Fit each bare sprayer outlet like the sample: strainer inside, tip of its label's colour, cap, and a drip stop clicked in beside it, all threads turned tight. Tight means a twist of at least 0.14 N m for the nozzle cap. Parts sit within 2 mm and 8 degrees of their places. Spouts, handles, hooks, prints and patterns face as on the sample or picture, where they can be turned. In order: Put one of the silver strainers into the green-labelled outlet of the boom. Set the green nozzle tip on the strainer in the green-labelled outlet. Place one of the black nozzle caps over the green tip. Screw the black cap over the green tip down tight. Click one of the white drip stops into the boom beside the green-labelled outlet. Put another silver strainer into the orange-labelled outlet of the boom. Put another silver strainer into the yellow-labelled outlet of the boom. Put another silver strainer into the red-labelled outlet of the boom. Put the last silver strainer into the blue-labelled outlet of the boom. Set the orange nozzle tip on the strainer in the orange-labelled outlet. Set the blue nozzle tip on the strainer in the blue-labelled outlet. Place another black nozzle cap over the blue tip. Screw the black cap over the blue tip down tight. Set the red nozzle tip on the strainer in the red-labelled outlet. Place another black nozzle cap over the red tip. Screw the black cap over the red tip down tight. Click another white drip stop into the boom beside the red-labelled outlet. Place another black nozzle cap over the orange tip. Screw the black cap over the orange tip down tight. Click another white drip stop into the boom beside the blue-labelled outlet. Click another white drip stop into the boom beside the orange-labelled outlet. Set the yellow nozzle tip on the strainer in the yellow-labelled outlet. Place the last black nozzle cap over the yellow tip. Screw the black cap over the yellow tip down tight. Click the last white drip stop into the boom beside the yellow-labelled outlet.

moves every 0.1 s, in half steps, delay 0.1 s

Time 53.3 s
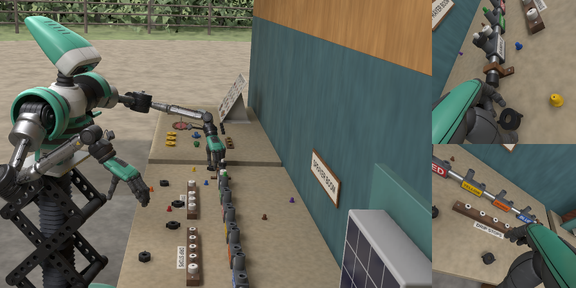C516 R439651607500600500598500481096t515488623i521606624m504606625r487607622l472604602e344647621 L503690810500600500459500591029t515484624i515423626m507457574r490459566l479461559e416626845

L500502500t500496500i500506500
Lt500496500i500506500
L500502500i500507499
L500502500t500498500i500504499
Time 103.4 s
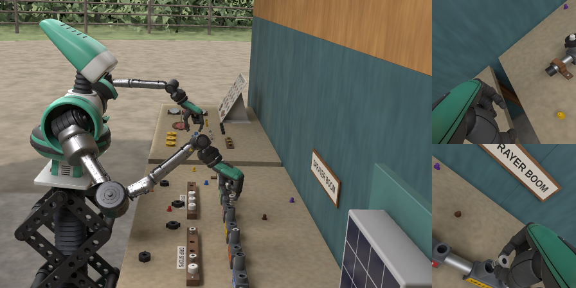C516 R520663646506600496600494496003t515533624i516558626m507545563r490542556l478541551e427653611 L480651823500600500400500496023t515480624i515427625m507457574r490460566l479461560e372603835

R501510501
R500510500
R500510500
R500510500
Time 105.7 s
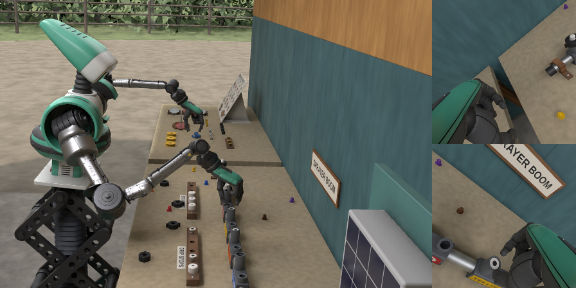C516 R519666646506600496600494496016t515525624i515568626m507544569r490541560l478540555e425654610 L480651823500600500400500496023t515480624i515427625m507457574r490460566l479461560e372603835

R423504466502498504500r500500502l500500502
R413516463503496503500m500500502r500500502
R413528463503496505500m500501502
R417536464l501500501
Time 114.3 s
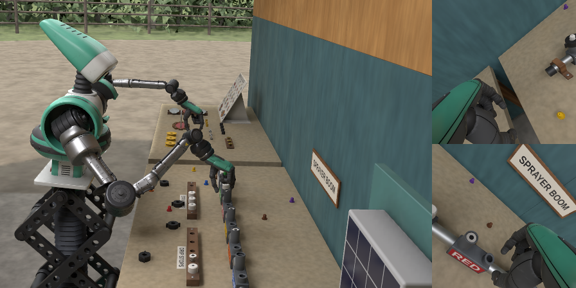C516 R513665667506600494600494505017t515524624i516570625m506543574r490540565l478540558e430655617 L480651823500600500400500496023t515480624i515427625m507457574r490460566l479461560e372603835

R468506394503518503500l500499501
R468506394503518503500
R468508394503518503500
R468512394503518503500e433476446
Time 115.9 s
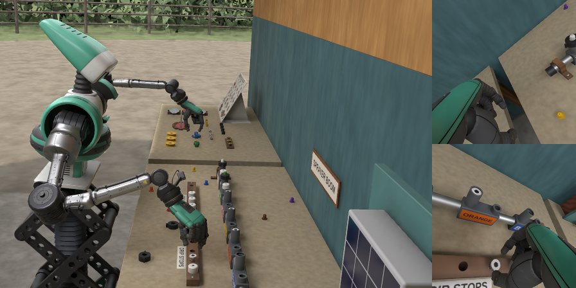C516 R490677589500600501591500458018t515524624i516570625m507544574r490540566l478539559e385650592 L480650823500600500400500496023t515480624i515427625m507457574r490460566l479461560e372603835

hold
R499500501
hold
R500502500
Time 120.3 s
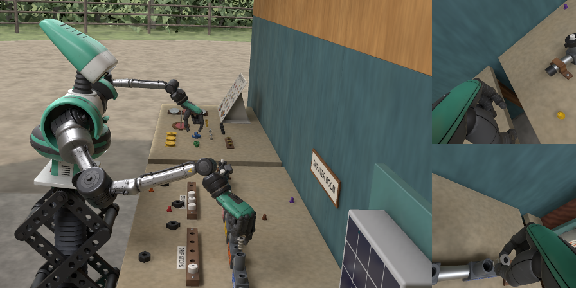C516 R523661567502600491588494453001t515537625i515561626m507545563r490543556l478542551e420636593 L480651823500600500400500496023t515480624i515427625m507457574r490460566l479461560e372603835

R500510503
R500510503497500500500
R499510501
R500510500
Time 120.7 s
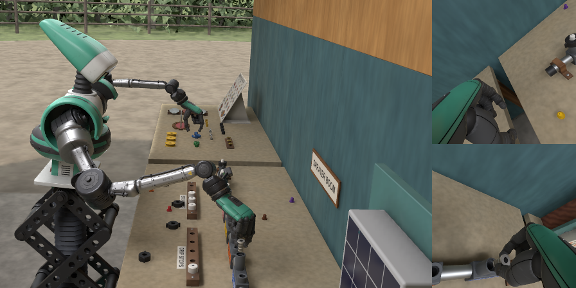C516 R523663567502599489588493453001t515537625i515561626m507545563r490543556l478542551e419637593 L480651823500600500400500496023t515480624i515427625m507457574r490460566l479461560e372603835

R500510500
R500510500
R500510500
R500510500
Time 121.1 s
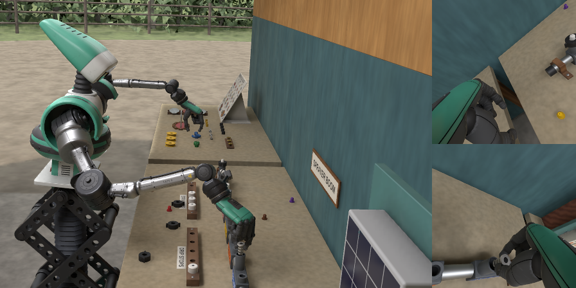C516 R523665567502599489588493453001t515537625i515561626m507545563r490543556l478542551e419638593 L480651823500600500400500496023t515480624i515427625m507457574r490460566l479461560e372603835

R500512500
R500510500
R500510500
R500510500
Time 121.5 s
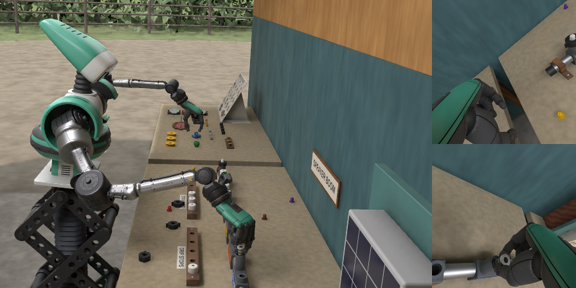C516 R523668567502599489588493453001t515537625i515561626m507545563r490543556l478542551e418639594 L480651823500600500400500496023t515480624i515427625m507457574r490460566l479461560e372603835

hold
R500500500
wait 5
Rt501508497
R500498500t500504499i500496499
Rt500499500i500501500
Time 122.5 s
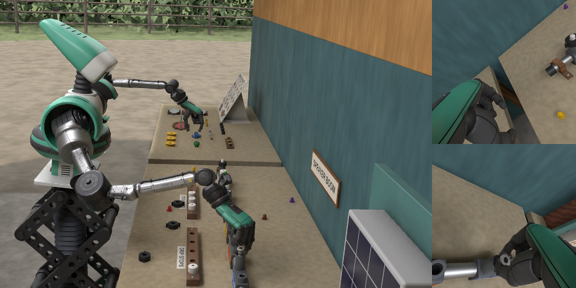C516 R523668567502599489588493453001t515536624i515561626m507545563r490543556l478542551e418639594 L480651823500600500400500496023t515480624i515427625m507457574r490460566l479461560e372603835

R500496500
Rt500498500i500502500
R500496500t500498500i500502500
R500496500t500497500i499503500
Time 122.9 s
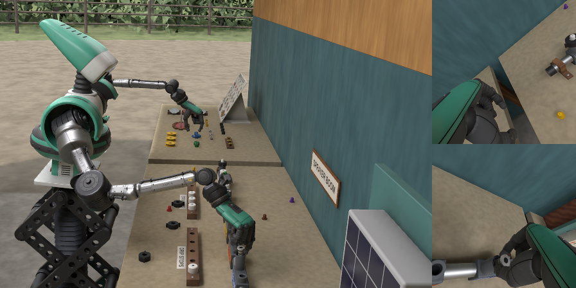C516 R523668567502599489588493453004t515534625i515563626m507545563r490543556l478542551e418639594 L480651823500600500400500496023t515480624i515427625m507457574r490460566l479461560e372603835

Rt500491500i499507500m500500502r500499502l500499501
R499496501500498500500t500497500i500501500m500499507r500498506l501498505
R494492510500494500500t500496500i500501500m500499505r500498505l500498504
R487488523500490500500m499499508r500500505l501498506
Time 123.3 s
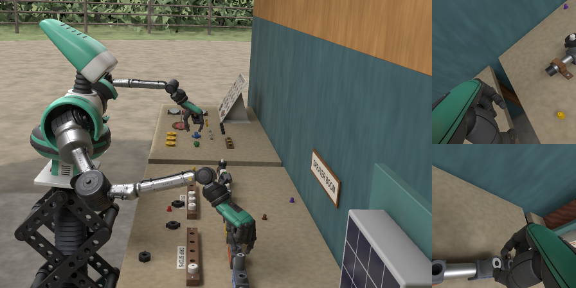C516 R523667567502599489588493454012t515529625i515567626m507544567r490541559l478540553e418639594 L480651823500600500400500496023t515480624i515427625m507457574r490460566l479461560e372603835

R476486545501486501500r500499505
R466488566501484501500m499500505r500499505l501499504
R457492585501482501500m500500502
R452494596501480501500m500500502
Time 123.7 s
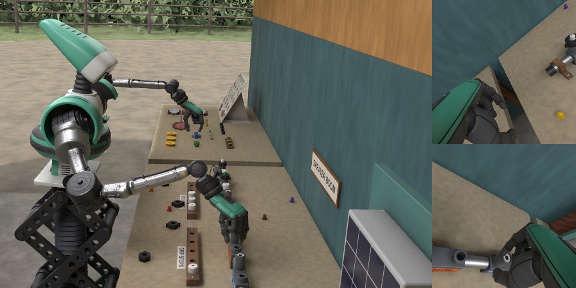C516 R518665578503599489593494463012t515528625i515567626m506543573r490540565l479539559e413639591 L480651823500600500400500496023t515480624i515427625m507457574r490460566l479461560e372603835

R451498601503478503500
R451500601502476504500
R451500601502474504500
R449502599503474503500
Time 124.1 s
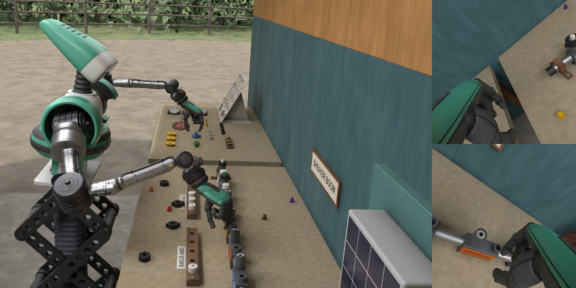C516 R508664599503599490598495479012t515528625i515567626m506543574r490540566l479539559e404639588 L480651823500600500400500496023t515480624i515427625m507457574r490460566l479461560e372603835

R449502599503472503500
R451502601503470503500
R451504601503470503500
R451506601503470503500
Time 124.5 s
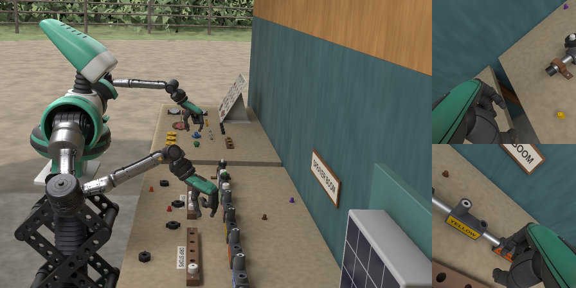C516 R497665620504600492600496499012t515528625i515567626m506543574r490540566l479539559e398640587 L480651823500600500400500496023t515480624i515427625m507457574r490460566l479461560e372603835

R451506601502470504500
R449504599502468504500
R451504598501468501500
R452506599501468501500
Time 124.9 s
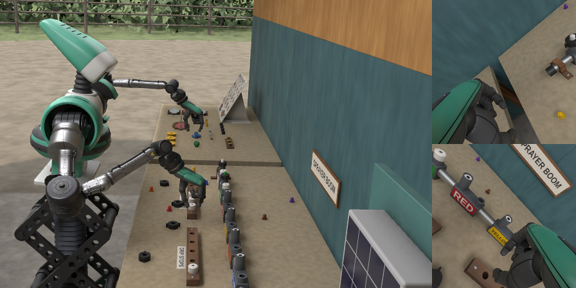C516 R487666641503600493598498521012t515528625i515567626m506543574r490540566l479539559e398642588 L480651823500600500400500496023t515480624i515427625m507457574r490460566l479461560e372603835

R452508599503468503500
R452508599503468503500
R452508599503468503500
R452508599503468503500
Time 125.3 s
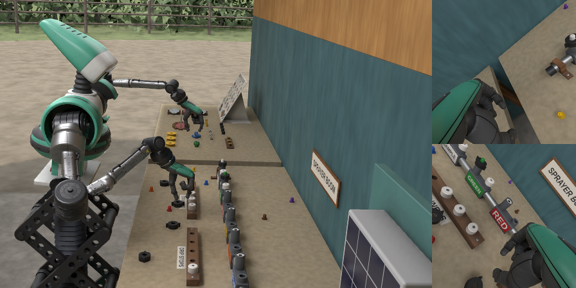C516 R477668662503600495590499543012t515528625i515567626m506543574r490540566l479539559e401646591 L480651823500600500400500496023t515480624i515427625m507457574r490460566l479461560e372603835

R453510598503470503500
R452512596501470501500
R451512598501470501500
R452512599503470503500
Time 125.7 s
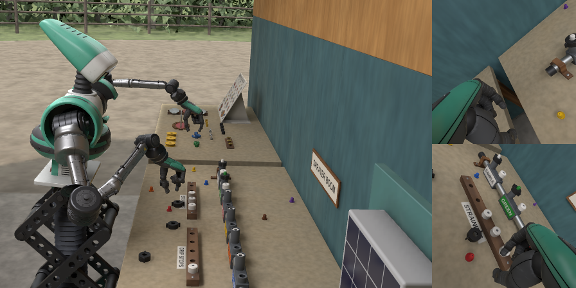C516 R466670683503600497578500562012t515528625i515567626m506543574r490540566l479539559e409654599 L480651823500600500400500496023t515480624i515427625m507457574r490460566l479461560e372603835

R453514598503472503500
R453516598501474501500
R452518596501474501500
R453520598503476503500
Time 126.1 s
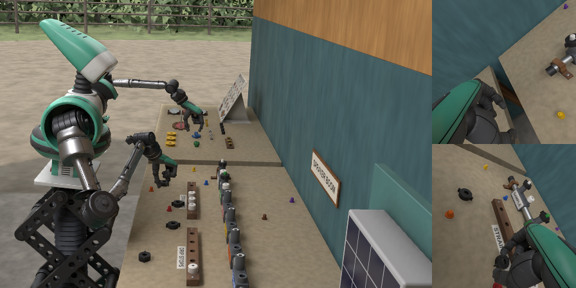C516 R456674704502600498564500576012t515528625i515567626m506543574r490540566l479539559e416662612 L480651823500600500400500496023t515480624i515427625m507457574r490460566l479461560e372603835

R455522596503476503500
R454522593501478501500
R458522583503480500500
R465522573503482500500
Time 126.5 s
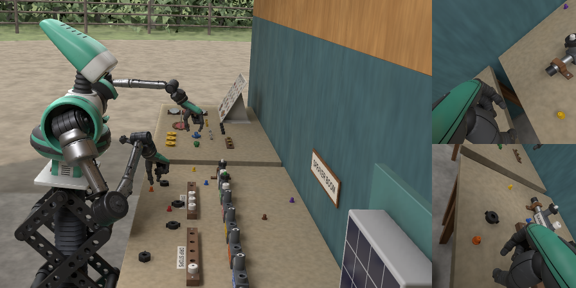C516 R446679724501600499551501586012t515528625i515567626m506543574r490540566l479539559e421668628 L480651823500600500400500496023t515480624i515427625m507457574r490460566l479461560e372603835

R473518554501482501500
R482512538501486501500
R491508519501492501500
hold
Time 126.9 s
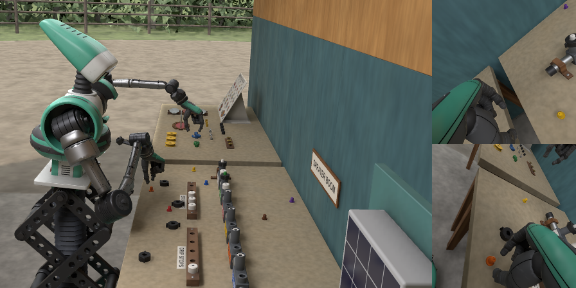C516 R441682735500600499540501591012t515528625i515567626m506543574r490540566l479539559e423670637 L480651823500600500400500496023t515480624i515427625m507457574r490460566l479461560e372603835

hold
R499498499
hold
hold
R505512507
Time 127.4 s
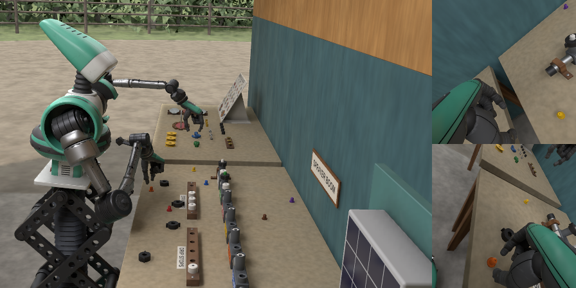C516 R441682735500600500540500592012t515528625i515567626m506543574r490540566l479539559e422670637 L480651823500600500400500496023t515480624i515427625m507457574r490460566l479461560e372603835

R508524512
R508530512
R505530507
R503526503
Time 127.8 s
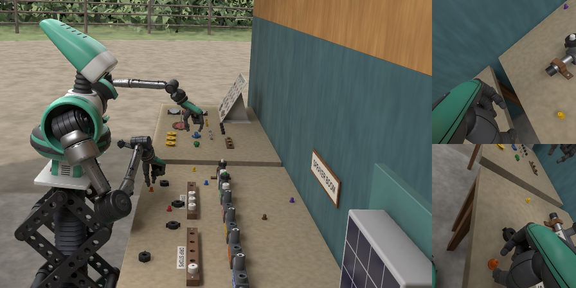C516 R442686737500600500540500592012t515528625i515567626m506543574r490540566l479539559e422670637 L480651823500600500400500496023t515480624i515427625m507457574r490460566l479461560e372603835

R500520500501500499500t500504500i500495500
Rt500506500i500493500
R500504500i500493500
R500502500t500506500i501492500
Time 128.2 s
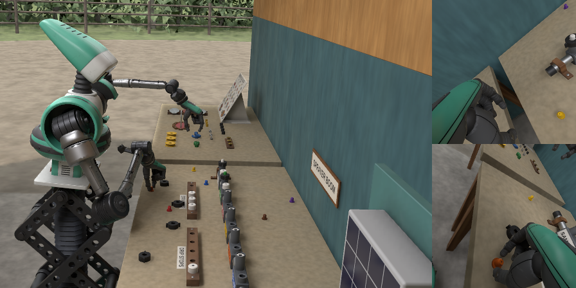C516 R443691737500600500540500592008t515530625i515564626m506543574r490540566l479539559e420671636 L480651823500600500400500496023t515480624i515427625m507457574r490460566l479461560e372603835

R500504500t500506500i501493500
Rt500504500i500495500
Rt501505498i501494497m500500499
Rt501508497i502490496m500500497r500500497l500501498
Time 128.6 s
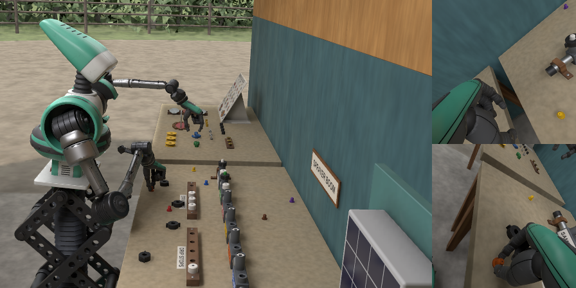C516 R443691737500600500540500592002t515534625i515559627m506543574r490540566l479539559e420671636 L480651823500600500400500496023t515480624i515427625m507457574r490460566l479461560e372603835

R500502500l501500497
Rt501511497i502489497m500500497r500500497
Rm500500497r500500497l501501498
R500498500m500500497r500500497l500500498
